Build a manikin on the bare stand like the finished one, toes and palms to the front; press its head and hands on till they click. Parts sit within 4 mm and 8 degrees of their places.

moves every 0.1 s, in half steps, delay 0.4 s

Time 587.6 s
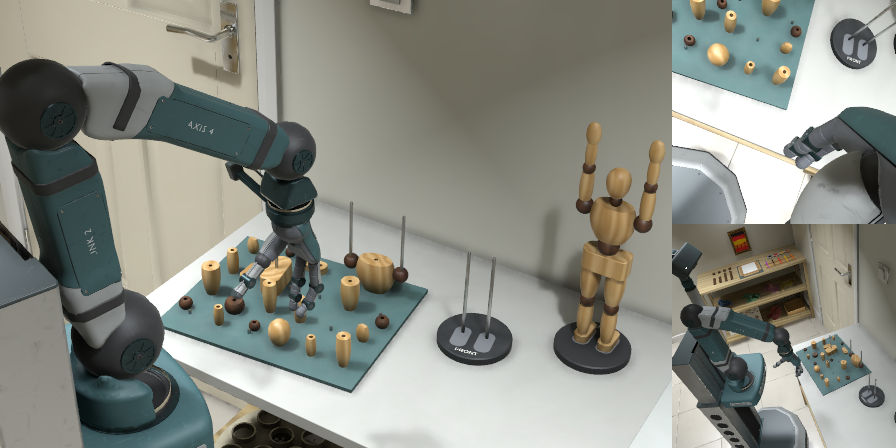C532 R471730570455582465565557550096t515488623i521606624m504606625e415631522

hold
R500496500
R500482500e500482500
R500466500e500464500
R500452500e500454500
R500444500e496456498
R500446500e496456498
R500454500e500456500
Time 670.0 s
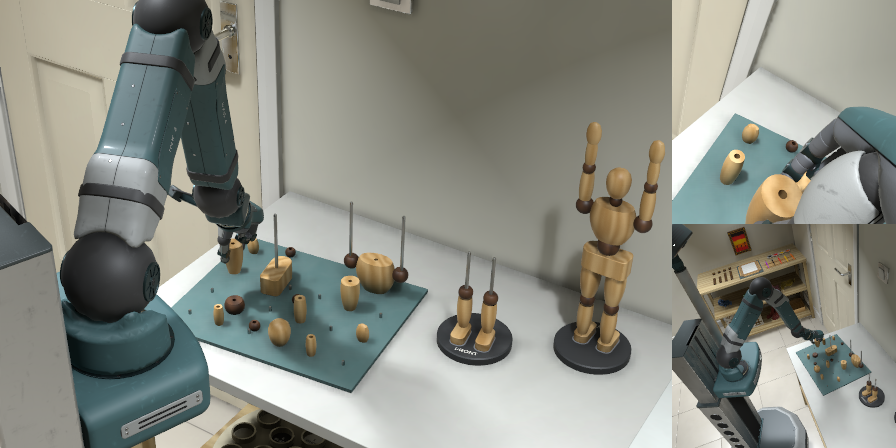C532 R452767655477596516557500582017t515524624i515568625m507544564e441636592

R605466470500524500500
R605468468500522500500
R605468468498522498500
R605470468498522500500
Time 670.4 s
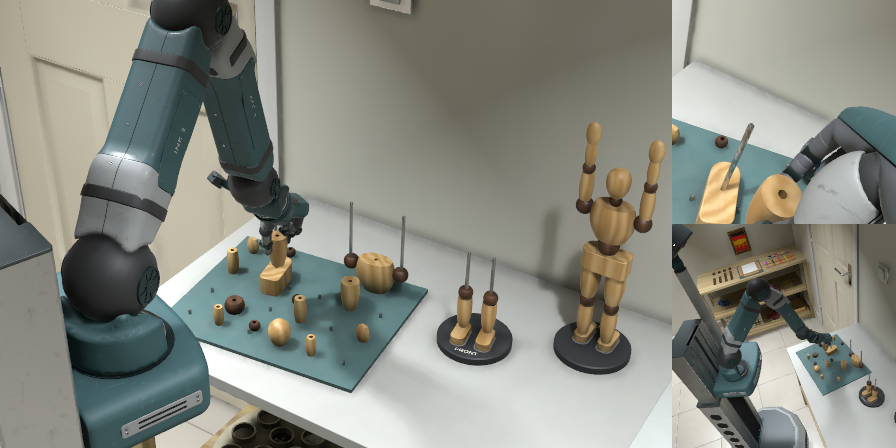C532 R472759649480596519570500571017t515524624i515568625m507544563e448630583

R605470468500522500500
R605468468500520498500
R605468468500520498500
R605470466500520500500
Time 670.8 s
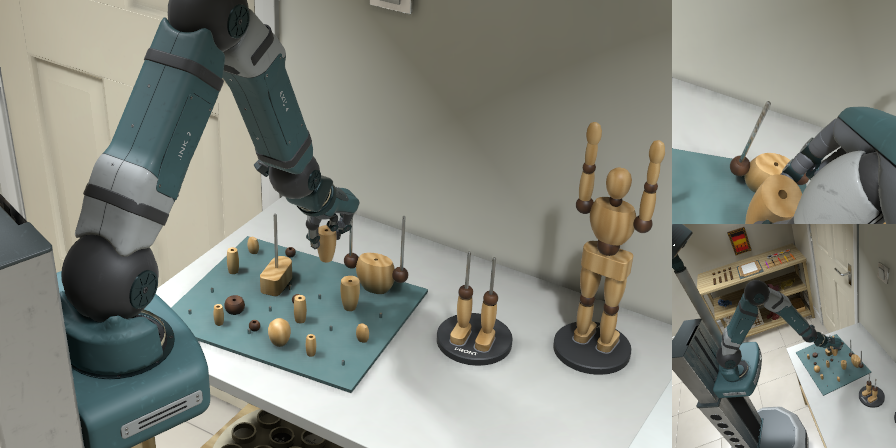C532 R493752643483596522581501559017t515524624i515568625m507544563e455627576

R603472466500520500500
R603470468500518500500
R605470468500518498500
R605470466500516498500
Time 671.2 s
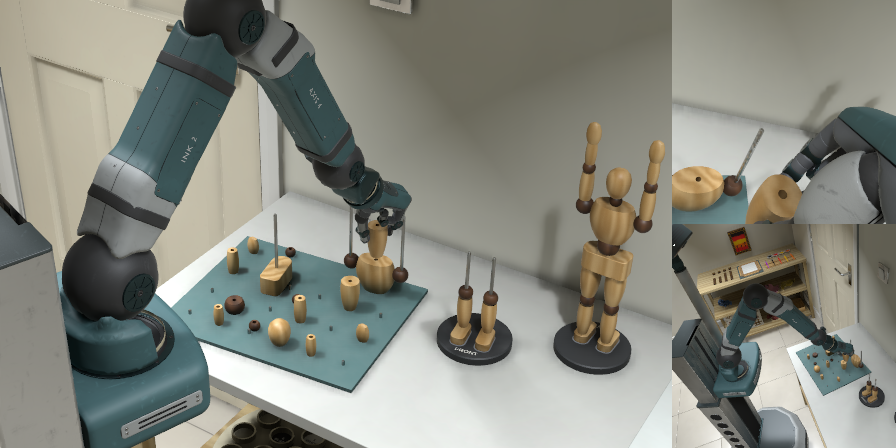C532 R514746637487596524589500546017t515524624i515568625m507544563e460626570

R603470466500516498500
R601472468500516500500
R599476470500514500500
R586482473500512500500
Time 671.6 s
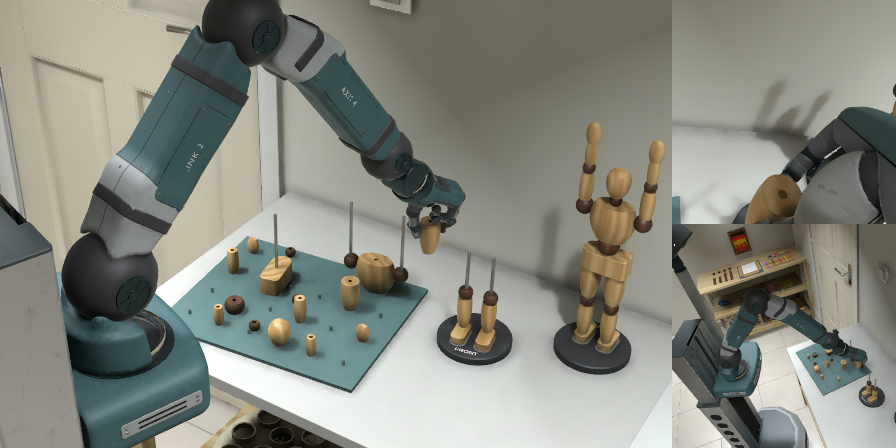C532 R535740631490596526594500534017t515524624i515568625m507544563e466627565

R550498482
R517510491
R502510498500500498500
hold
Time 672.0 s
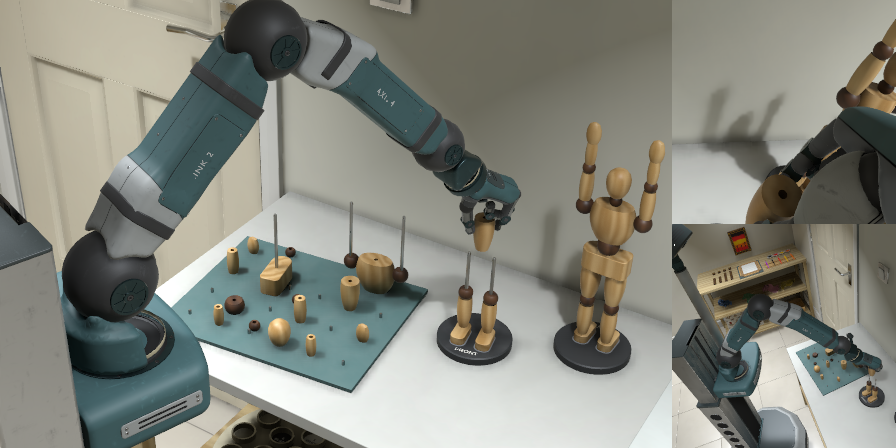C532 R555735625493596526597501524017t515524624i515568625m507544563e473630563

R500500498
hold
R498502500
R493508508
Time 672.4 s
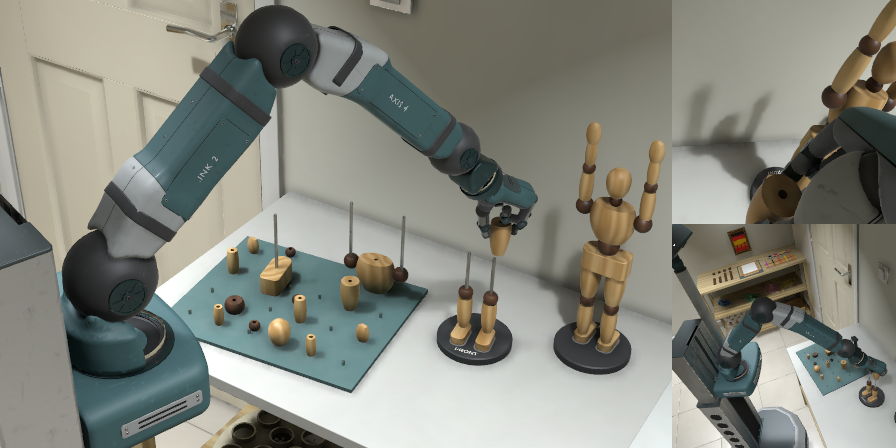C532 R559736624494596526598500522017t515524624i515568625m507544563e476632562

R491514511500498500500
R493516510
R498514504
R500510502
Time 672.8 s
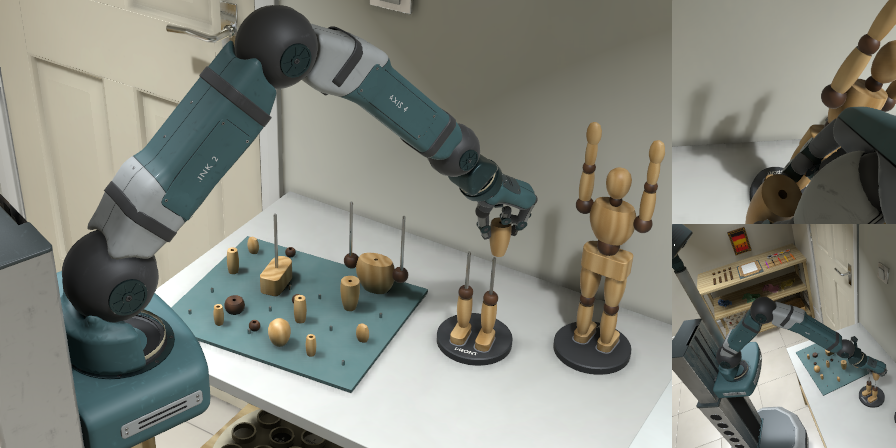C532 R559736624494596527598500522017t515524624i515568625m507544563e476632562

R502508502
R502510502
R500510500
R500508498
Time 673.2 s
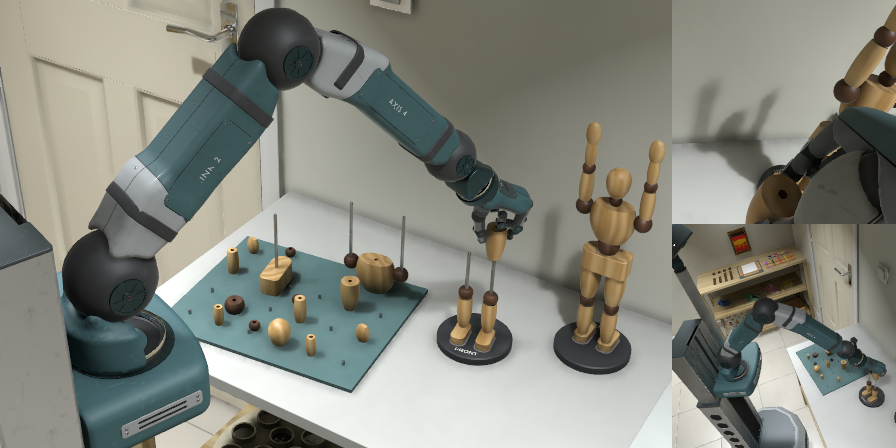C532 R558739625494596527597500523017t515524624i515568625m507544563e477633564

hold
R500500500
hold
R500504500
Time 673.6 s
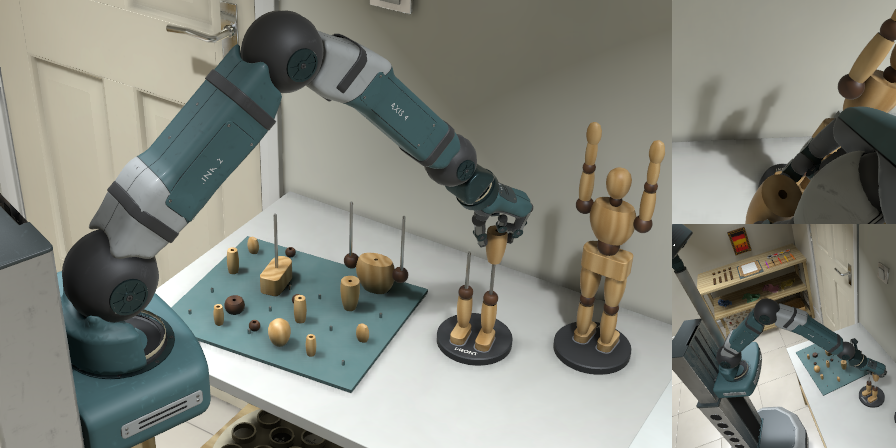C532 R558741625494596527597500523017t515524624i515568625m507544563e478634564

R500520500
R500540500
R498558500
R498564500
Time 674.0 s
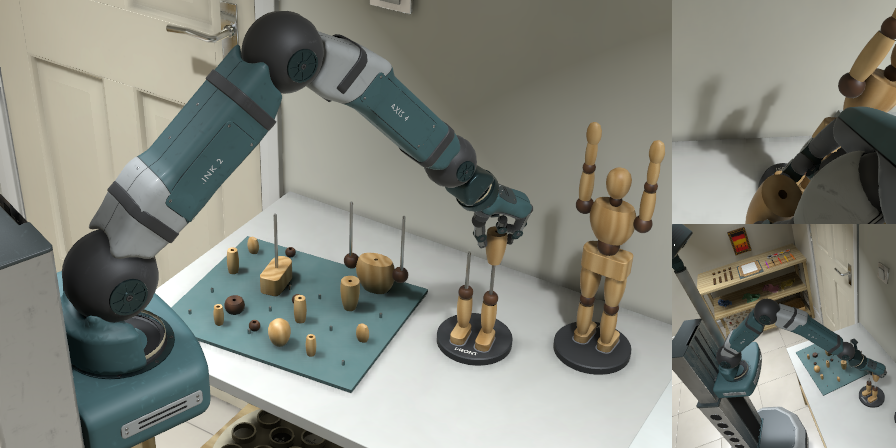C532 R558741625494596527597500523017t515524624i515568625m507544563e478635564

R500556500
R500540498
R500520498
hold
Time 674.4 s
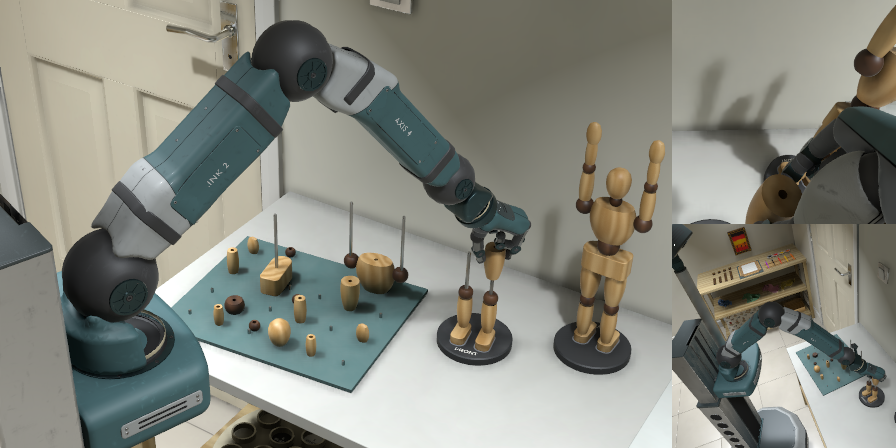C532 R558750625493596527597500523017t515524624i515568625m507544563e481638566

R500502500
hold
Rt500507498i501493498m500501499
R500500500t500502500i500498500m500501500
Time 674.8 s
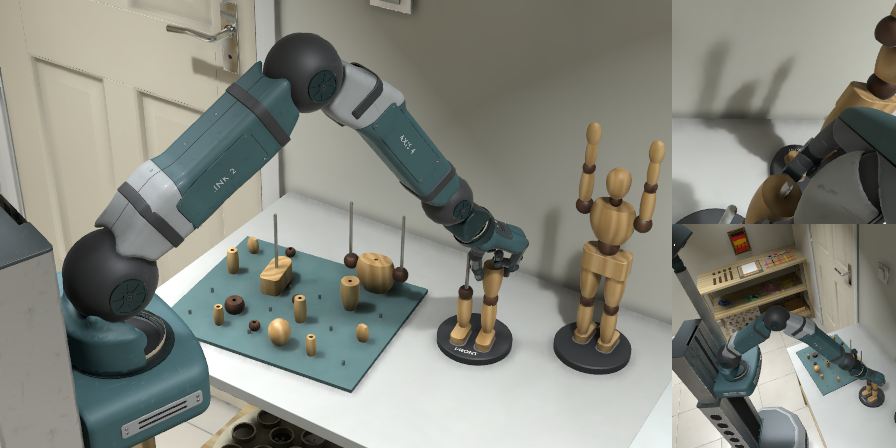C532 R558757625494596527597500523017t515524624i515568625m507544563e484643568

R500496500t500499500i500501500m500499500
R500492500t500497500i500503500m500499501
R500488500t500495500i500506500
R500486500t500490500i500511500m500500505
R498478500500498500500t500493500i500508500m500500506
R490450505496492496500t500496500i500504500m500500506
R477428510494486494500m500500506
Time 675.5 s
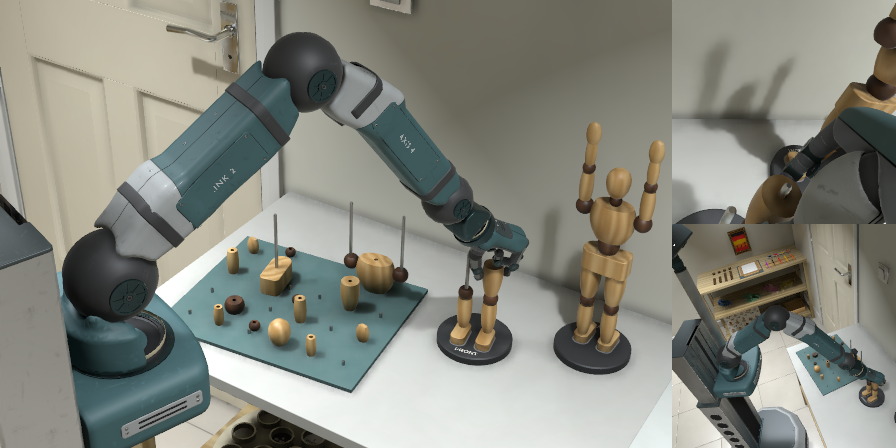C532 R558757625494596527597500523020t515522624i515570625m507544563e484643568

R465434515491476489500
R454456519487470487500m500500503
R452476522485466485500
R450486522485466483500
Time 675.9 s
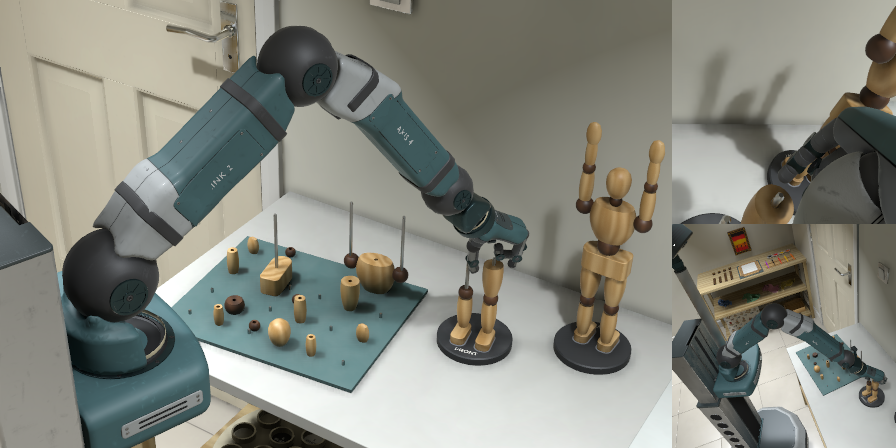C532 R557751626494597526597499525032t515515624i515579626m507544569e481639567

R450496522485466483500
R450502522487468483500
R450508522487468483500
R448512522487466483500
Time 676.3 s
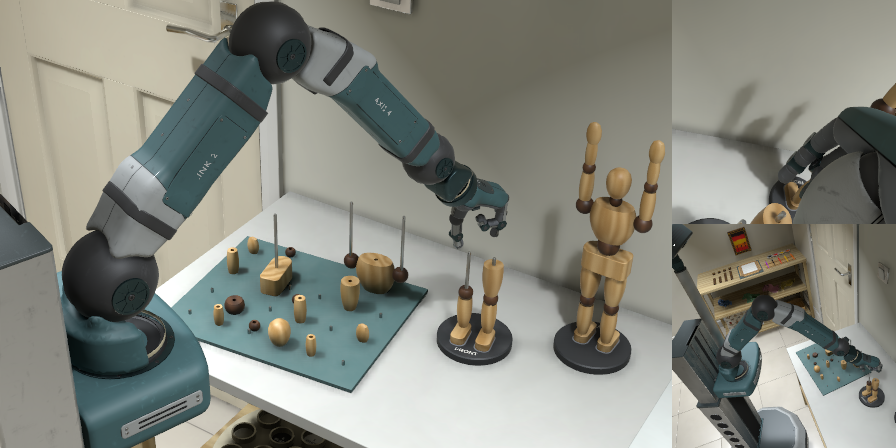C532 R549741629499599517590493544032t515514624i515579626m507543574e473632566

R448518522487466483500
R448522522487468481500
R448526520487468481500
R448530518487468481500
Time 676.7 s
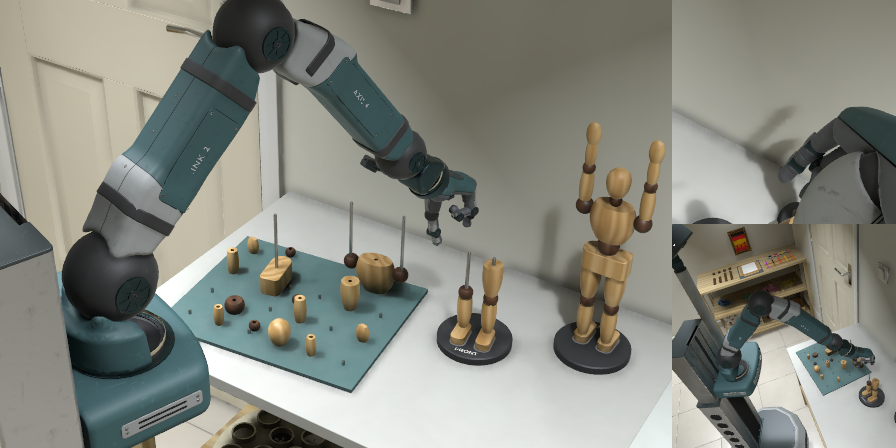C532 R539741633509599508575488565032t515514624i515579626m507543574e469629567

R448532520487468481500
R448536520487468481500
R448540520488468479500
R448542518490468479500
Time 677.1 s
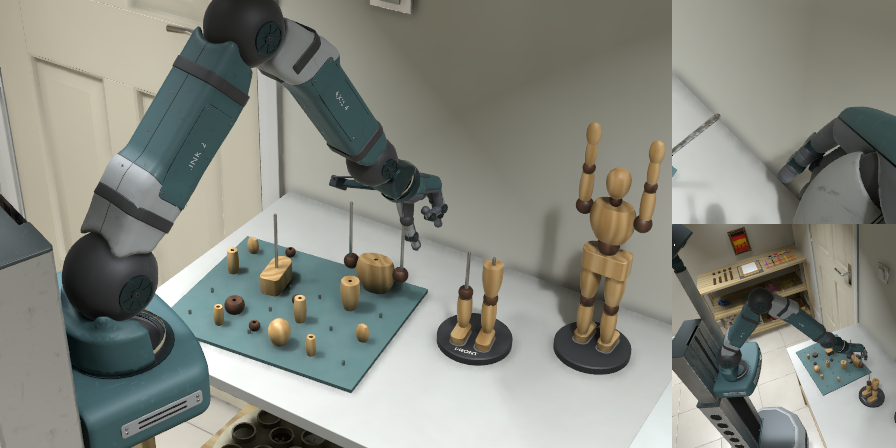C532 R530745636521598502556486582032t515514624i515579626m507543574e466629570

R448544518490468479500
R448546518490468479500
R448548518490468479500
R449548516490468479500
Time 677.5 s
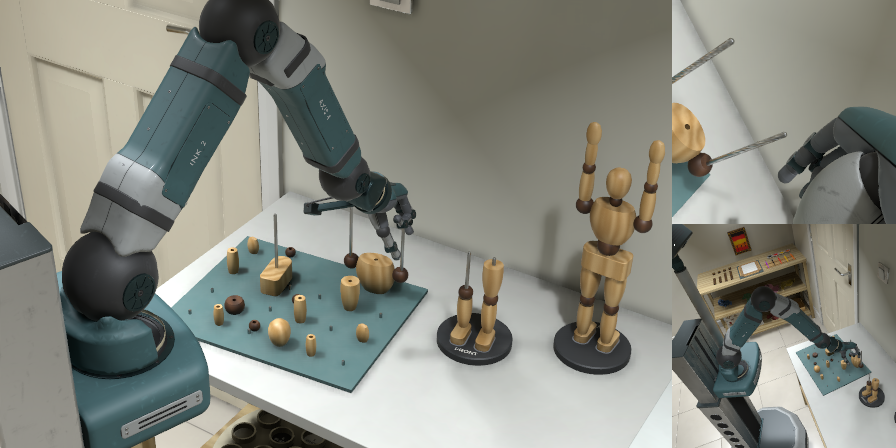C532 R520752640535594500533488594032t515514624i515579626m507543574e464631575

R449548516492468477500
R451548516494470479500
R459544513493474481500
R469536510495480486500
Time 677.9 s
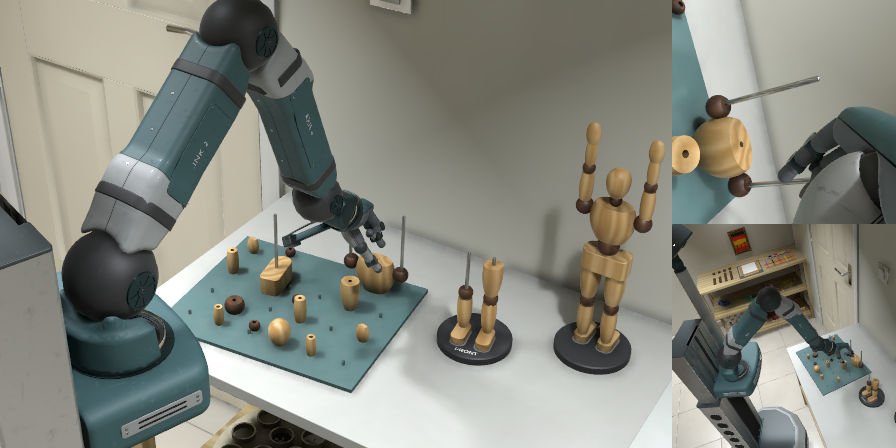C532 R510762644549587503509492599032t515514624i515579626m507543574e463637582

R481520507
hold
R498500502500500500500
R500500500
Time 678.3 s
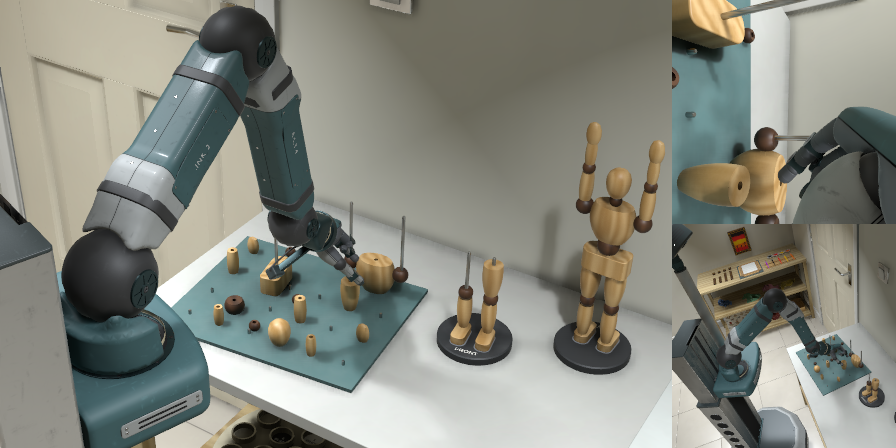C532 R501771647560579509487498599032t515514624i515579626m507543574e462644590

R500504500t500505500i500495500
R500520500
R500536500t500505500i500494500
R500542500t500504500i500494500
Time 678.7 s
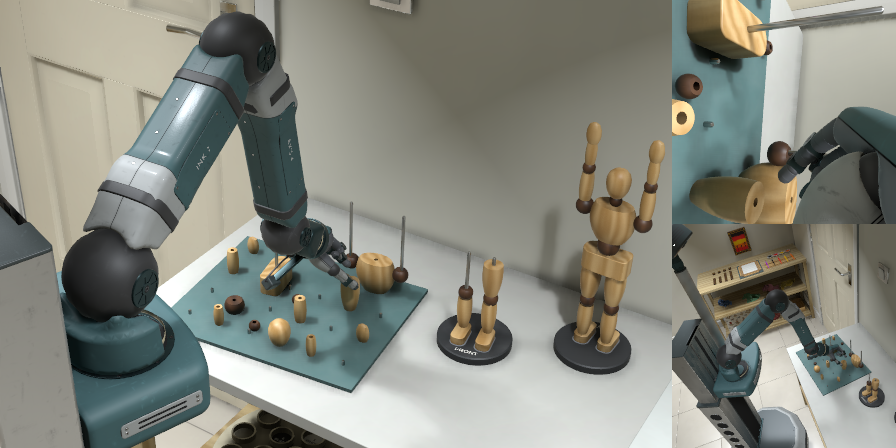C532 R499774648562577511483500598032t515514624i515579626m507543574e461646592

R500536500t500504500i500494500
R500520500t500504500i500494500
R500506500t500504500i500494500
Rt500505500i500494500
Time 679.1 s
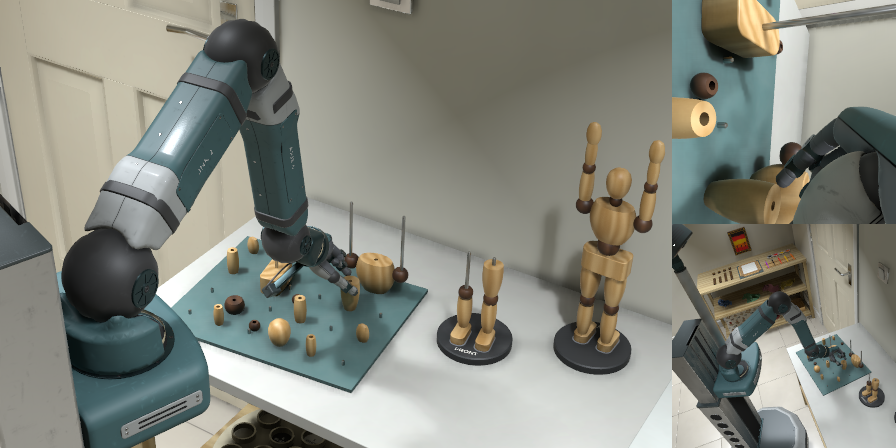C532 R499779648562578511483500598025t515519625i515573626m507543574e462649594

Rt500503499i500496499
Rt500507499i501493498m500500498
Rt501511498i502489497m500500497
Rm500500497
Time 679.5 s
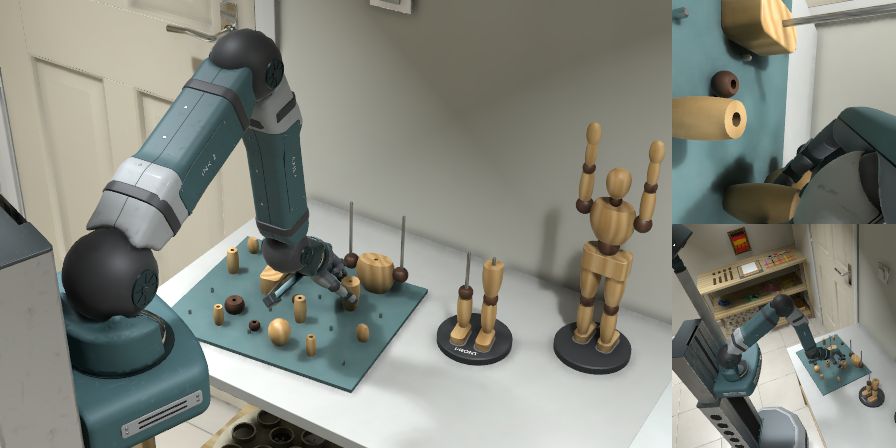C532 R499782648562577511483500598018t515522625i515568626m507543574e464653596

Rt501513497i502488497m500500497
R500494500t501512497m500500497
R500476500m500500497
R502454498m500500497
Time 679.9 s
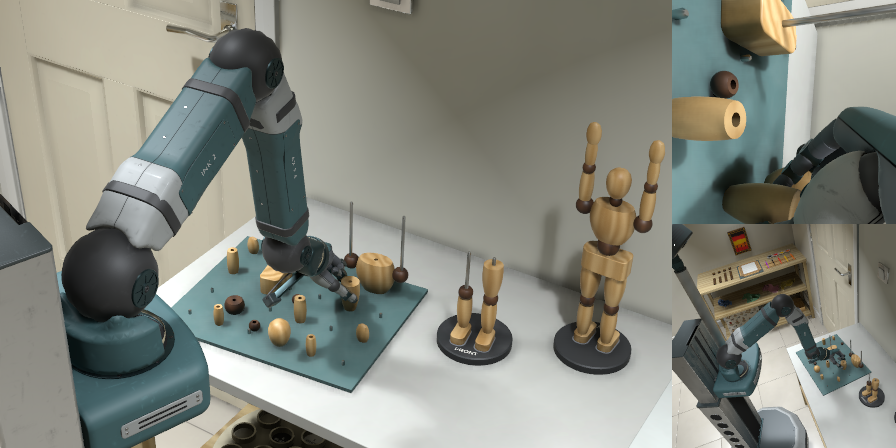C532 R499782648562578511483500598017t515523625i515566626m507544572e464653596

R514426495500504500500
R531408488500506500500m500500497
R554404482500512500500
R570414475500514500500m500500497
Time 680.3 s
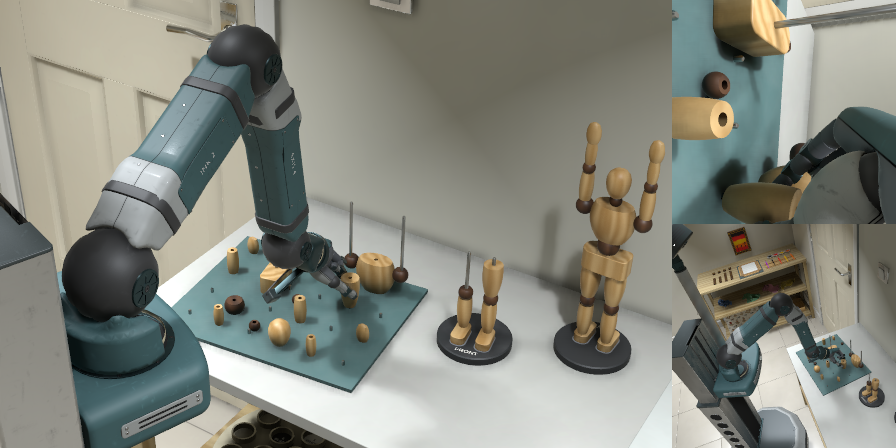C532 R499779648562578511483500598017t515524624i516566626m507544568e463652595

R585424470500518500500
R591430467500518500500
R595436465500518500500m500501499
R597440463500518500500
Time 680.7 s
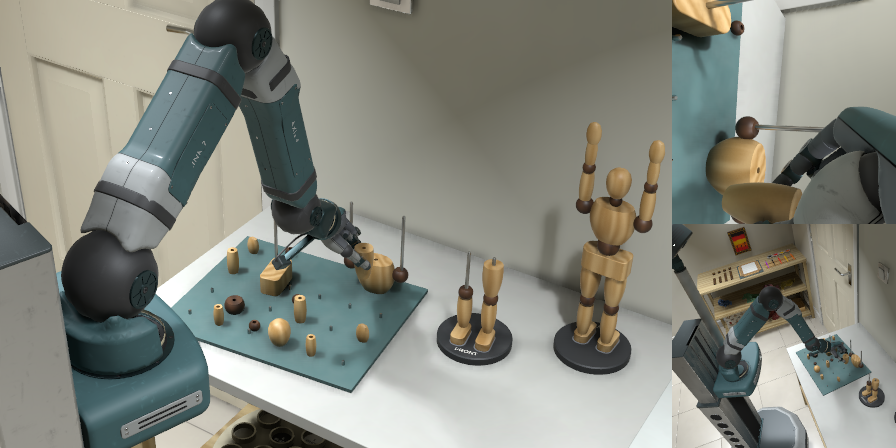C532 R507761645563578508488500599017t515524624i516566626m507544565e461638586

R599444464500518500500
R599446464500518500500
R591454465500516500500
R575464470500514500500
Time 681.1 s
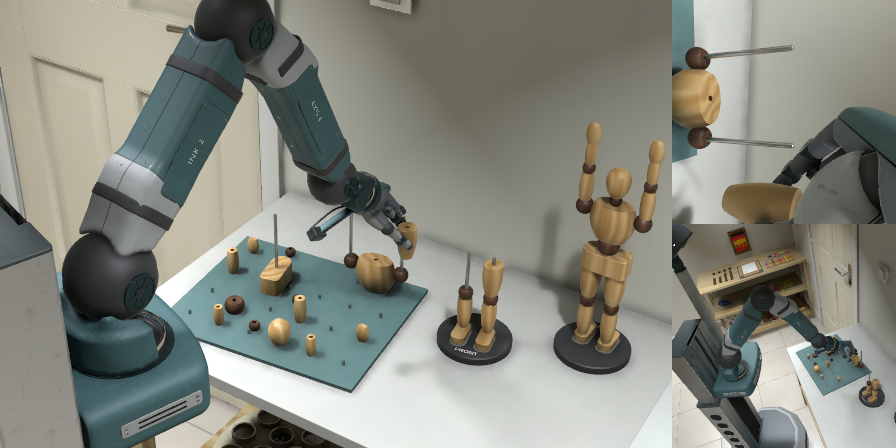C532 R525747639563578499501500600017t515524624i516566626m507544563e463630575

R544488481
R517506493
R504510498
hold
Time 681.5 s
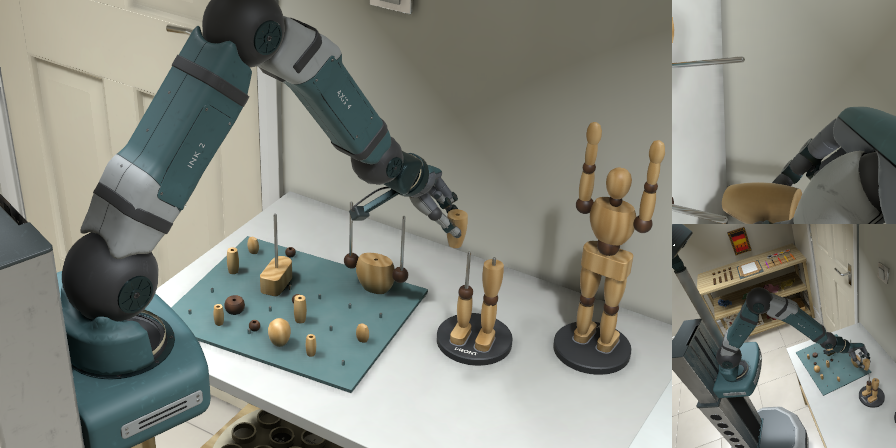C532 R543737631562578491514500599017t515524624i516566626m507545563e466628568

hold
hold
R498506500
R496510502
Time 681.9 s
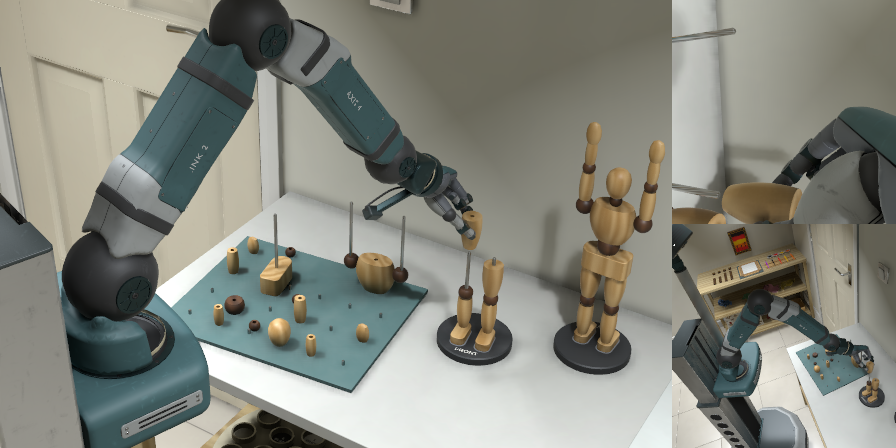C532 R547737630562578490516500599017t515524624i516566626m507545563e468629567

R498512502
R500512502
R504510500
R506508502
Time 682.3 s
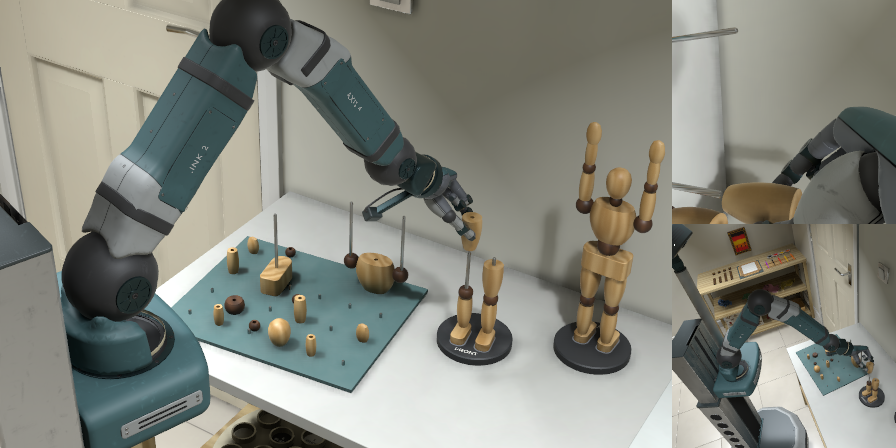C532 R547738630562578490516500599017t515524624i516566626m507545563e468629567

R504508500
R498512500
hold
hold
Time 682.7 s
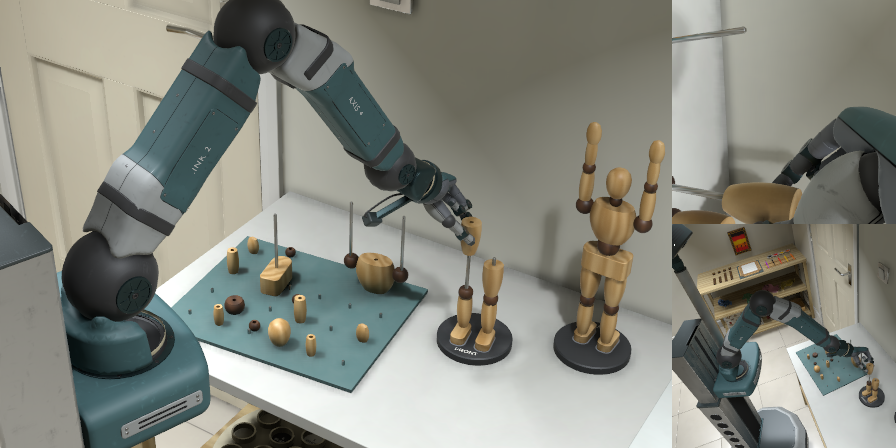C532 R547740630562578490516500599017t515524624i516566626m507545563e469630568

hold
R500518500
R500540500
R500558500
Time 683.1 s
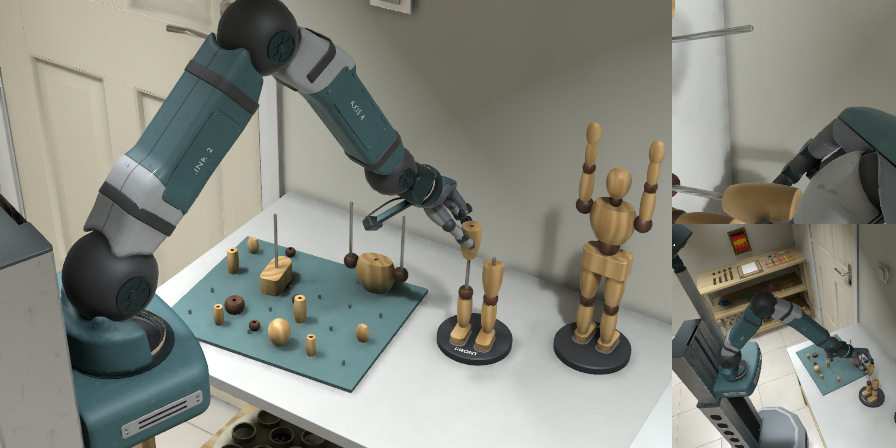C532 R547742630562578490516500599017t515524624i516566626m507545563e470631569

R498564498
R498556498
R500542500
R500522500
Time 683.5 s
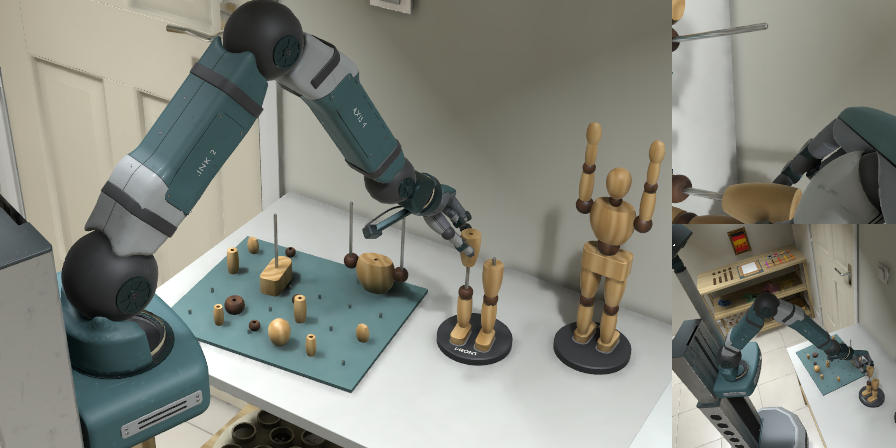C532 R547747630562578490516500599017t515524624i516566626m507545563e472633570

hold
hold
hold
R500498500t502509499i501491498
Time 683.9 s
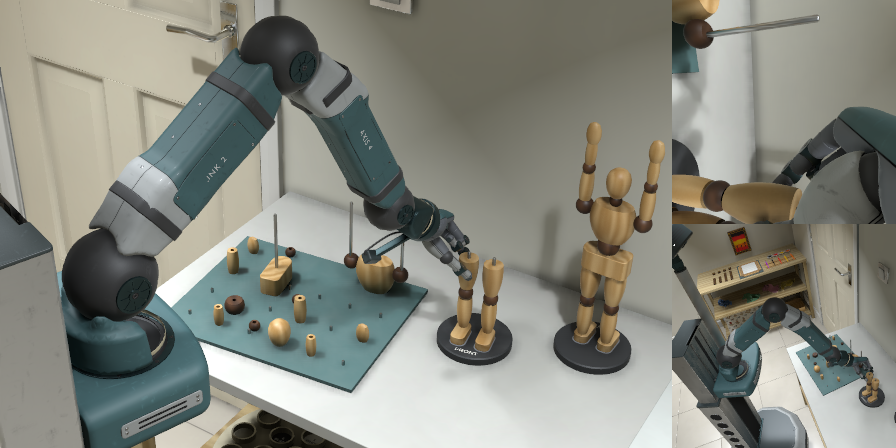C532 R547758630562578490516500599017t515524624i516566626m507545563e476640574

R500496500t500503499i500497499
R500492500t500499500i500501500
R500488500t499497500i500503500
R500486500t500495500i501505500
R500482500t500492500i500510500m500499505
